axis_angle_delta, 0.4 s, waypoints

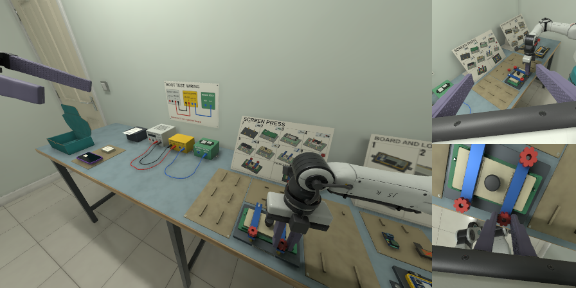R 359 -230 61, 0 0 -100, -37 -93 0, 27. L 463 218 471, 12 -92 -38, -99 -14 3, 128. Base. Camera 161 -12 505, 87 -12 -48, -13 -99 0

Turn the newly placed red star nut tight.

right position: 0.0 -0.1 0.1; rotation: -0.01 0.00 -1.00 40.1; gripper: 2.2
left position: 0.0 0.0 0.0
base: 0.0 0.0 0.0
